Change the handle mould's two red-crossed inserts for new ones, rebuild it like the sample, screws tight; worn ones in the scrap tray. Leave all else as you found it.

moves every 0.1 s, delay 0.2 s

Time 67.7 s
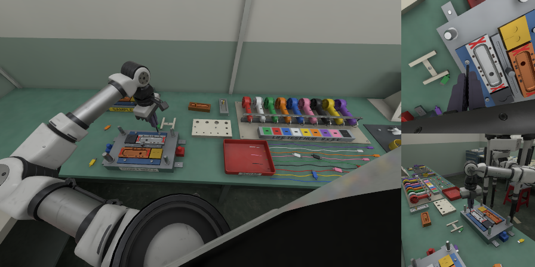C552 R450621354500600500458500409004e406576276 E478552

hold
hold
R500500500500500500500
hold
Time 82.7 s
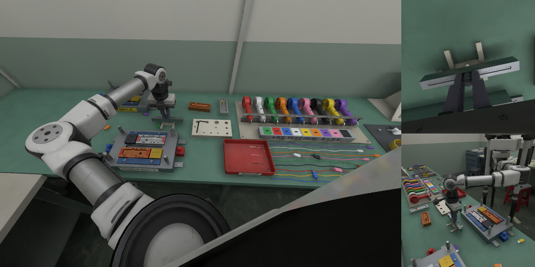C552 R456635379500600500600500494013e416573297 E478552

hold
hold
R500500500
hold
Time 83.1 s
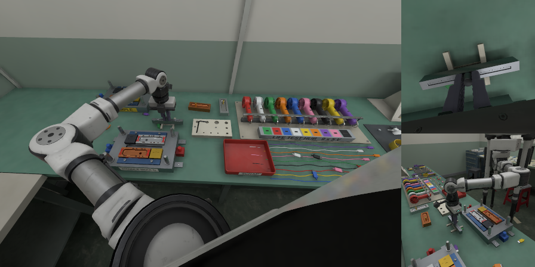C552 R456638379500600500600500494013e416575297 E478552

hold
R500501500500500500517
hold
hold
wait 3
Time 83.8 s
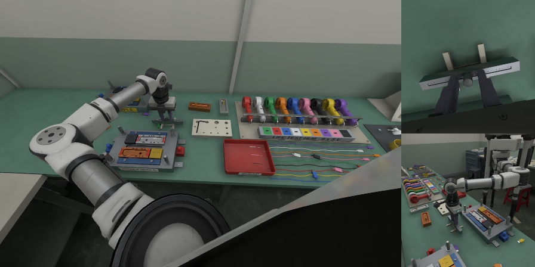C552 R456638379500600500600500494030e416575298 E478552

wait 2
R500490500
R500479498500504500526
R497473493500516500500
R494476484500530500500
R488485470500544500500
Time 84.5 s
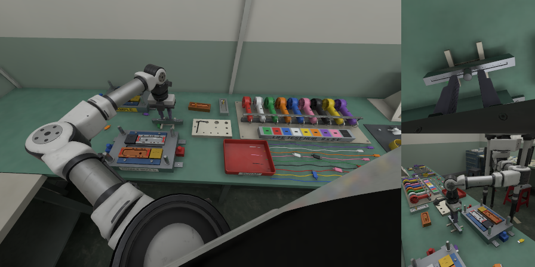C552 R455632378500600500599500485030e416571296 E478552

R483494458500553500500
R481499451500558500500e478504454
R481500451500559500500e480507452
R483501454499555500500
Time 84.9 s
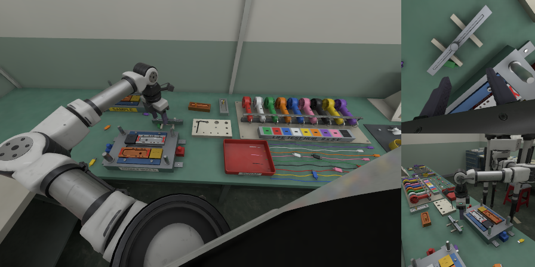C552 R450628363500600501567500426056e408570282 E478552

R485501460499549500500
R489503471499537500500
R493505482500525500500
R497505492500512500500
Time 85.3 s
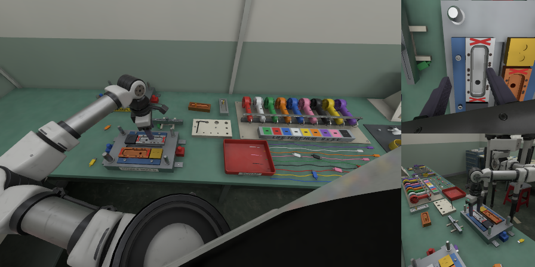C552 R444628347500600500506500400056e403572266 E478552

hold
R500500500499501500500
hold
R500500500500500500500
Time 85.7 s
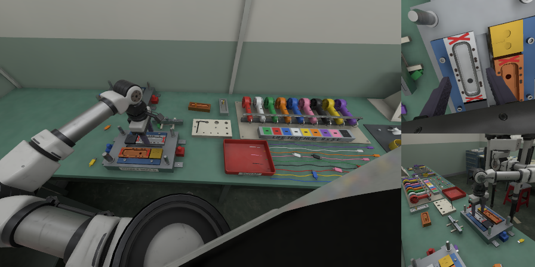C552 R443630345500600500494500400056e403573264 E478552

R500503500
R500508500
R500512500
R501514501
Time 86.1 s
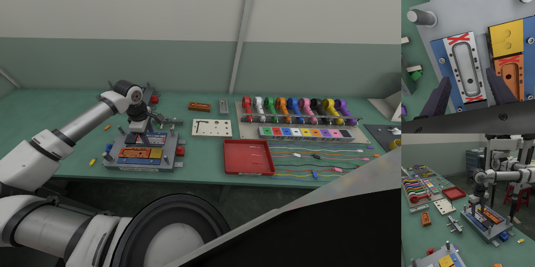C552 R443631345500600500494500400056e403573264 E478552

R500511501
R500505500
hold
hold
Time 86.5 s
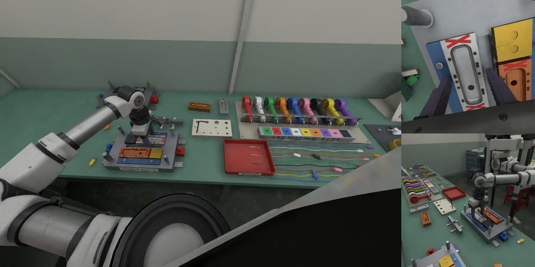C552 R443635345500600500494500400056e403575264 E478552

R500500500500500500460
R500500500500500500460
R500500500500500500460
R500500500500500500460
R500500500500500500490
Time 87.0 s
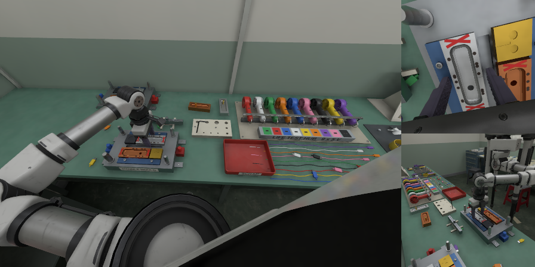C552 R443635345500600500494500400046e403575264 E478552

R500500500500500500490
R500500500500500500490
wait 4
R500499500496500500500
R500497501493500500500
R500497501491500500500
R500496501491500501500
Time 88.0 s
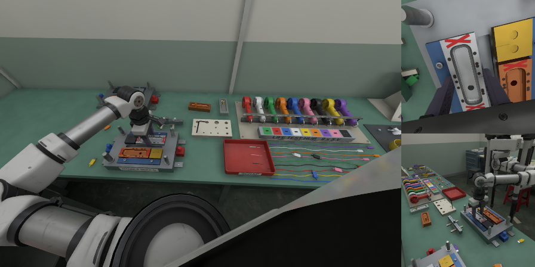C552 R443635345500600498494498400046e403575266 E478552

R500496501491500501500
R501495501490500501500
R501495500491500500500
R500495499491500500500
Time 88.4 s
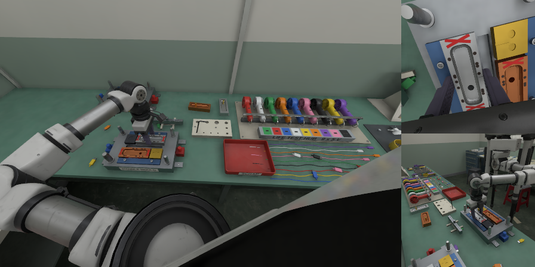C552 R443634345499599485494485401046e405573272 E478552

R500495497494500500500
R500495494496500500500e501490501
R500495491e501485499
R500495490e500485496
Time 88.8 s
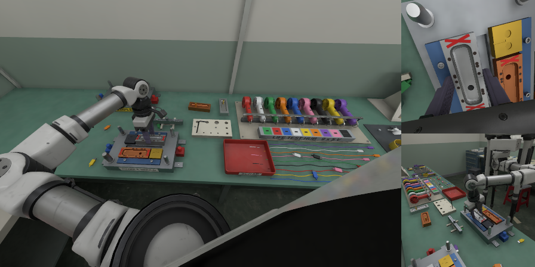C552 R443633345499598478495478403046e406571275 E478552

R500495491e500490497
hold
hold
hold
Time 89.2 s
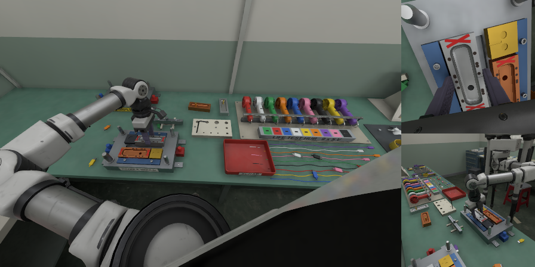C552 R443633343499597478495478403046e406567274 E478552

R500493495
R500490493
R500487492
R500485493499500500500
